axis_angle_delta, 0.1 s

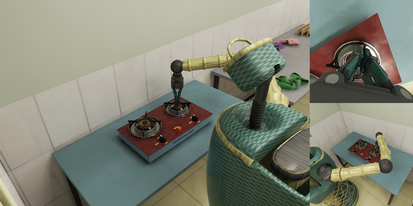R 782 -262 142, 0 0 -100, -66 -75 -1, 5. Base. Camera -328 695 1080, 68 -47 -56, -60 -80 -6

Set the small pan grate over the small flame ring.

position: 0.0 0.0 -0.1; rotation: 0.36 0.43 -0.83 0.3; gripper: 0.0
base: 0.0 0.0 0.0
